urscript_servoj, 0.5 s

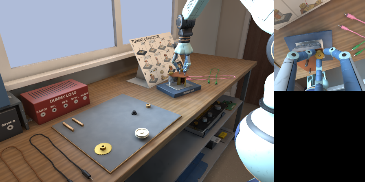R joints 29 38 89 4 46 111, 476 -269 909, 0 0 -100, -80 -61 1, 26, tips 0 -20 145, 19 11 146, -19 9 146. Torso joints 286. Base. Camera -57 641 1234, 64 -65 -40, -72 -69 -3
servoj([0.4977, 0.6714, 1.5525, 0.0743, 0.8099, 1.9448])
rq_move(208)
set_thumb([0.000, -0.020, 0.145])
set_index([0.019, 0.011, 0.146])
set_middle([-0.019, 0.009, 0.146])
set_torso([0.286])
set_base([0.000, 0.000, 0.0000])

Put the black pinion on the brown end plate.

servoj([0.4656, 0.5888, 1.5916, 0.0666, 0.8506, 1.9762])
rq_move(202)
set_thumb([0.000, -0.022, 0.146])
set_middle([-0.019, 0.010, 0.146])
set_base([0.000, 0.000, 0.0001])
